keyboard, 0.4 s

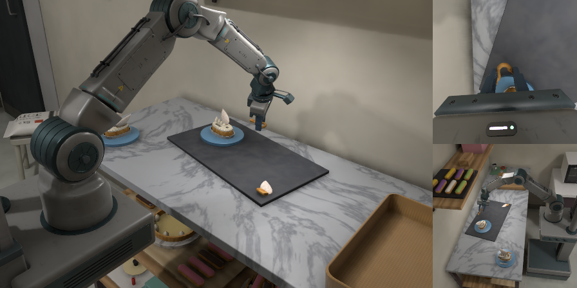R 163 533 1153, 6 93 35, -37 35 -86, 32. Base. Camera 1454, 1 47 88, 100 -2 0

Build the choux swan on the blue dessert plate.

> a17 r12 w6 q10 l14 x1
